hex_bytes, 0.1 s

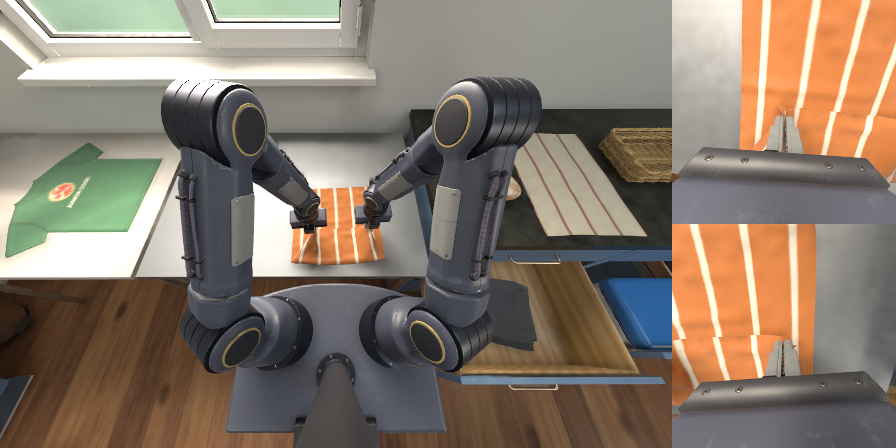R 114 703 368, 0 99 11, 100 0 8, 2. L -85 704 352, 0 99 11, 100 -1 8, 3. Base. Head 0 62. Camera 1101, 0 88 47, 100 0 0

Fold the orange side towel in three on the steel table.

8418088567FF80B806FE183A8048577FD80C800FE1800800800800800
